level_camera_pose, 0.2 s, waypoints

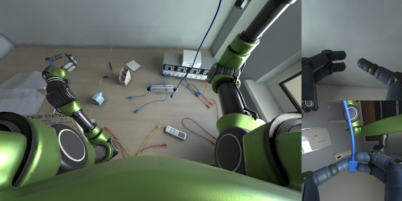R 128 59 282, -78 15 -61, 60 -11 -79, 9, tips 0 -12 128, 12 12 129, -12 14 130. L -433 343 444, 10 -13 99, -99 -11 8, 20, tips 0 19 130, 12 -18 131, -12 -18 130. Base. Head 0 62. Camera 1535, 0 88 47, 100 0 0
R532515320422515439560489421009t500500500i500500500m500500500 L392586361510487599401489508020t500500500i500500500m500500500 B500500500 E500500

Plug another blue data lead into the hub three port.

R532515320422515439560489421000t500509495i500493497m500491496 L392586361510487599401489508021 E495500
